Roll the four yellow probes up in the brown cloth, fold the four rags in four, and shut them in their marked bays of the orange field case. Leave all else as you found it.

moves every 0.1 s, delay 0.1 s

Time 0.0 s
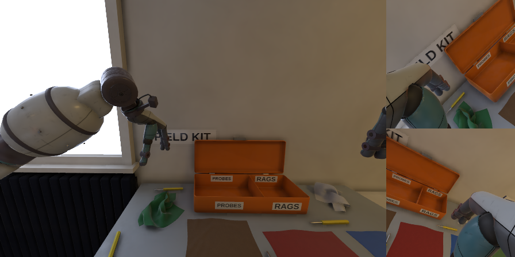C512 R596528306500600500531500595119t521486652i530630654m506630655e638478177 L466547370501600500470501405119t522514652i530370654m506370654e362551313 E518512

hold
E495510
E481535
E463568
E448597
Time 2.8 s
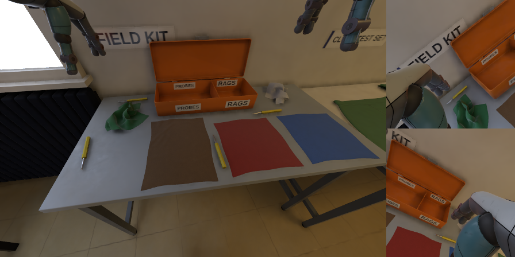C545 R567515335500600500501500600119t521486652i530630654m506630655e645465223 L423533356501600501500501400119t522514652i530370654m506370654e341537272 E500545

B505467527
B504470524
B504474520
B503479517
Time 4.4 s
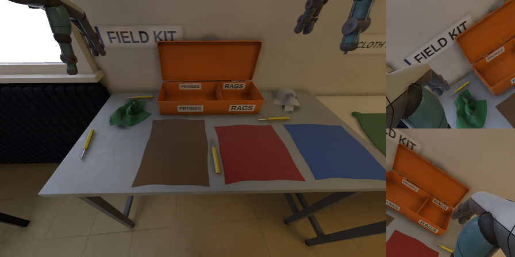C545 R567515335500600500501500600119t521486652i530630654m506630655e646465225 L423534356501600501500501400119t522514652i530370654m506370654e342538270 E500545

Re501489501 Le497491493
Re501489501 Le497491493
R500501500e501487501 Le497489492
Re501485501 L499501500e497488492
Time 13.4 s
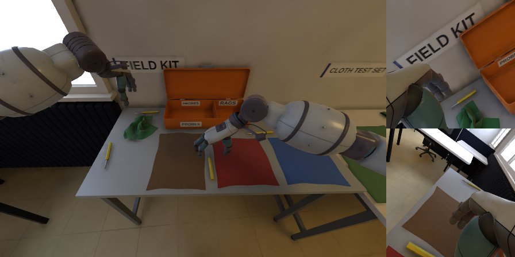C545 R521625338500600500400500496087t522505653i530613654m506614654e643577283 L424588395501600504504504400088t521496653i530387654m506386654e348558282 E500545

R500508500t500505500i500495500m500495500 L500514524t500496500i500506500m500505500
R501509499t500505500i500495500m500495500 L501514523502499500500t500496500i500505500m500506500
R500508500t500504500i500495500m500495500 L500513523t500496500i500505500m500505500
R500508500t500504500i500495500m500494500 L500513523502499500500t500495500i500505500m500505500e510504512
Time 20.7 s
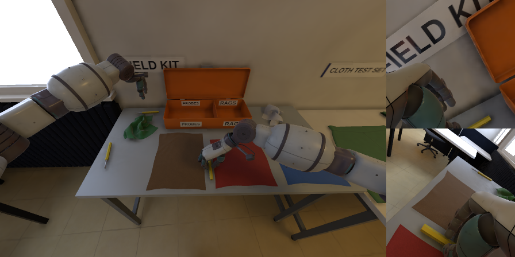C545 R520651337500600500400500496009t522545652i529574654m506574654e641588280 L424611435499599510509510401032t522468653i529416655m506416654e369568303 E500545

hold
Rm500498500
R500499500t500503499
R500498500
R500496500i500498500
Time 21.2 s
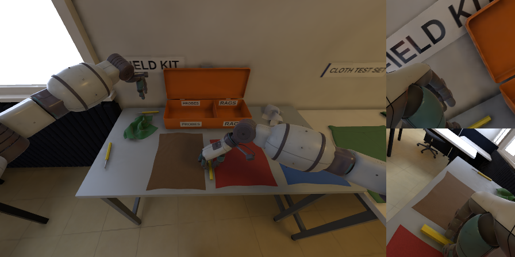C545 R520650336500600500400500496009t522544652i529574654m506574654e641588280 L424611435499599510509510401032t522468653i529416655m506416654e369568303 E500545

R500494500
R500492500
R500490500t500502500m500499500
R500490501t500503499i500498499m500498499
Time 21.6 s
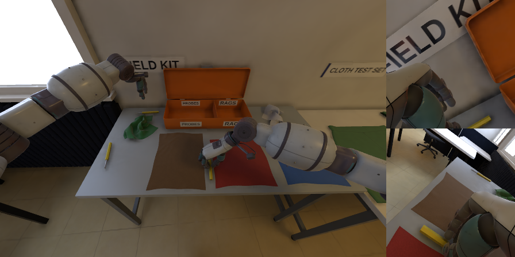C545 R520648336500600500400500496005t522547652i529573654m506573654e641587280 L424611435499599510509510401032t522468653i529416655m506416654e369568303 E500545

R500490501t500497502i500500501m500498501
R500494500t499499502i500498501m500496501
Rm500496501
Rt500504500i500495500m500494499
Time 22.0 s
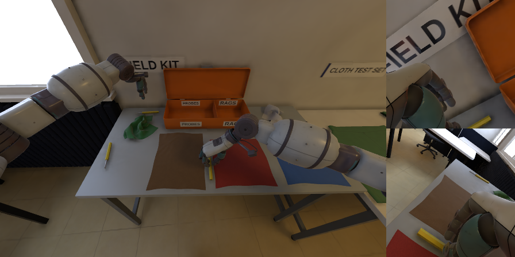C545 R520644337500600500400500496004t521546653i529572655m506570655e641586281 L424611435499599510509510401032t522468653i529416655m506416654e369568303 E500545

R500500500t500504500i500497500
Rt500494502i500510503m500493495
Rt499472504i497530505m502485477
Rt500459502i495549500m503486455
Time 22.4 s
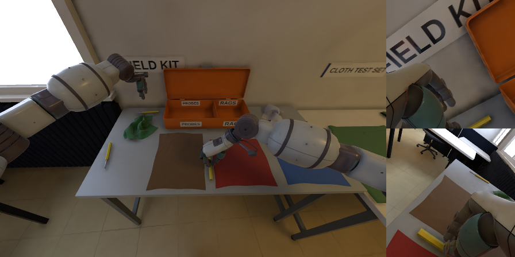C545 R520644337500600500400500496000t521548654i529571656m506563653e641586281 L424611435499599510509510401032t522468653i529416655m506416654e369568303 E500545

Rt501451497i494546494m502495453
Rt501467496i495529494m500505467
Rt501480496i497517495
Rt500490497m500503494
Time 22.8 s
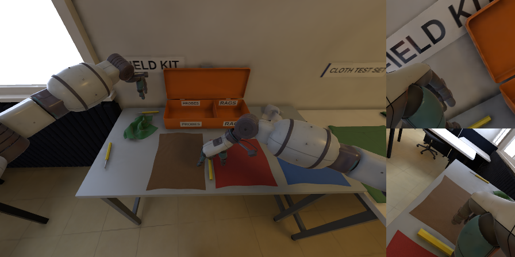C545 R520644337500600500400500496070t522496654i523622655m508552599e641586281 L424611435499599510509510401032t522468653i529416655m506416654e369568303 E500545

hold
hold
R500501501t500508502i500496501
R500502502t500513502i500493501
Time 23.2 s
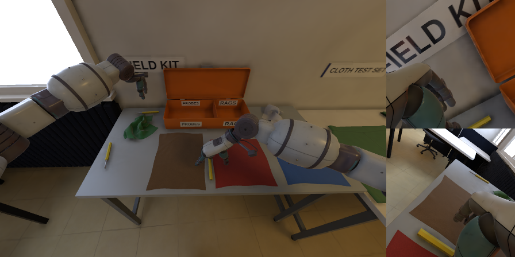C545 R520644337500600500400500496083t522487651i522626654m508555593e641586281 L424611435499599510509510401032t522468653i529416655m506416654e369568303 E500545

Rt500514501i500492500
Rt499512500i499493499
Rt499510500
Rt500510500i500495499
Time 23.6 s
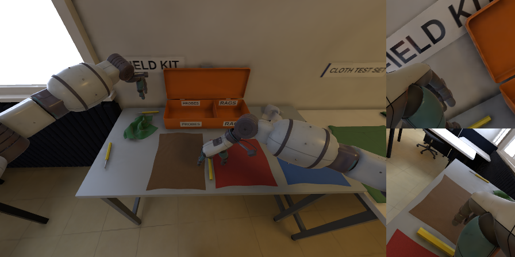C545 R520645337500600500400500496061t522502653i522614656m508555593e641586281 L424611435499599510509510401032t522468653i529416655m506416654e369568303 E500545

Rt501509495i500493499
Rt502510488i500491495
Rt502509485i501490490
Rt501506488i502491486
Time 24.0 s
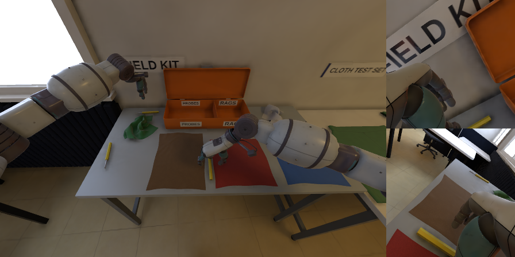C545 R520645337500600500400500496043t522516648i522604653m508555593e641586281 L424611435499599510509510401032t522468653i529416655m506416654e369568303 E500545

Rt501507491i503491486
Rt500508495i502491491
Rt500509497i501491496
Rt500508499i501494499
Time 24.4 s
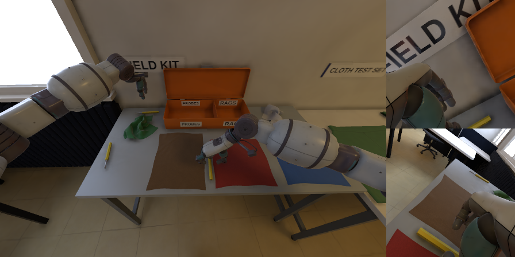C545 R520645337500600500400500496024t524527634i525589636m508555593e641586281 L424611435499599510509510401032t522468653i529416655m506416654e369568303 E500545

Ri501495500
Rt500501500i500496500
hold
Rt500501500i500499500
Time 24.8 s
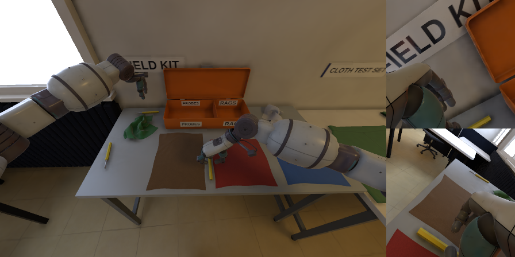C545 R520645337500600500400500496015t524534633i526583635m508555593e641586281 L424611435499599510509510401032t522468653i529416655m506416654e369568303 E500545

Rt500500499i500498499
R500501500t501500500i500499500
R500502501i500499500
R499504501t500503499i500497499m500500498
R499505501t500502500i500500501m500499500
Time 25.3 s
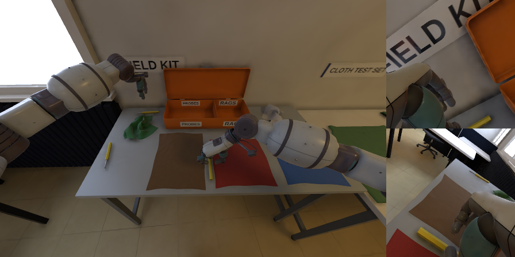C545 R520645337500600500400500496014t524533633i526581635m508555593e641586281 L424611435499599510509510401032t522468653i529416655m506416654e369568303 E500545

R499506500500501499500i500501500m500500501
R500507501t500500501
R500508501500502500500t500501500
R500508501i500499500
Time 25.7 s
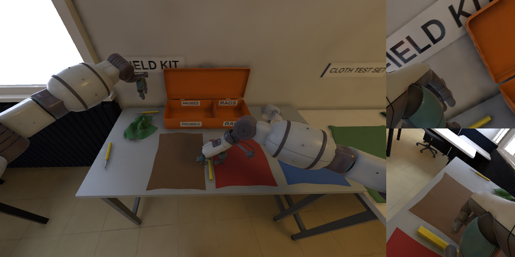C545 R520648337501600500400501497012t524535633i526581635m508554593e640587281 L424611435499599510509510401032t522468653i529416655m506416654e369568303 E500545

R500507501
R499506501i500500501
R499505501501501500500
hold
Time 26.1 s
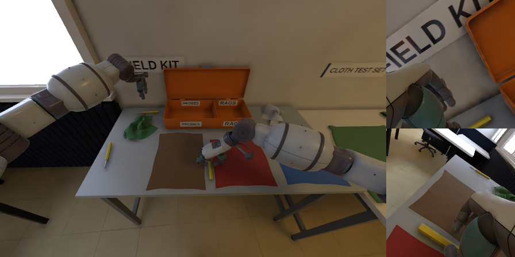C545 R520651338500600500400500498011t524536633i526581635m508555593e640588281 L424611435499599510509510401032t522468653i529416655m506416654e369568303 E500545

R500501500
Ri500499499
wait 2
R500501500
R500502500
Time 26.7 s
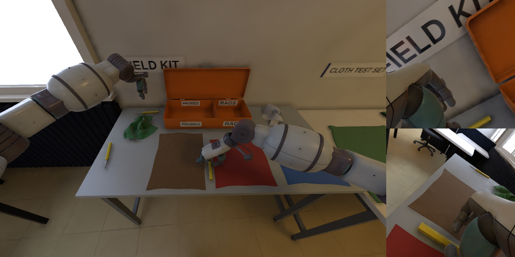C545 R519651338500600501400500499011t524536633i526580635m508555593e640589280 L424611435499599510509510401032t522468653i529416655m506416654e369568303 E500545

R500503500
R500503500
R500503500499500500500
R500503500
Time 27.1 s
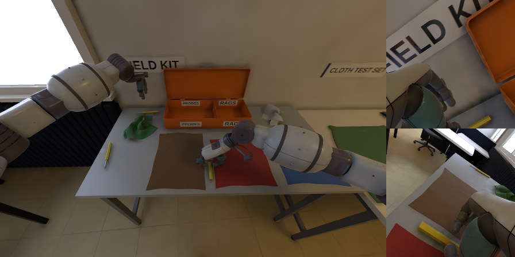C545 R519652338500600501400500499011t524536633i526580635m508555593e640589280 L424611435499599510509510401032t522468653i529416655m506416654e369568303 E500545

R500503500
R500503499
R500502499
R500502500
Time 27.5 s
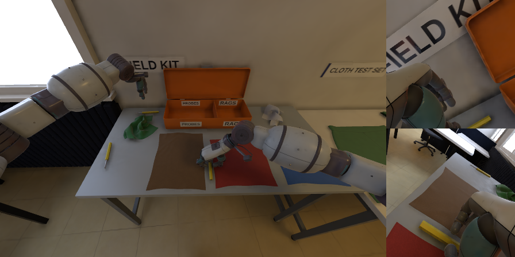C545 R519654338500600500400500499011t524536633i526580635m508555593e639590280 L424611435499599510509510401032t522468653i529416655m506416654e369568303 E500545

R500503500
R500503500
R500503500
R500503500
